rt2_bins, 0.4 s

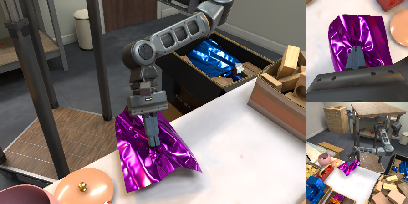R 630 -480 64, 34 -51 -79, -83 -56 0, 2. Camera 778 -949 565, -24 76 -61, 95 30 0

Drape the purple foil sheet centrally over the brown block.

0 128 128 127 128 128 128 148
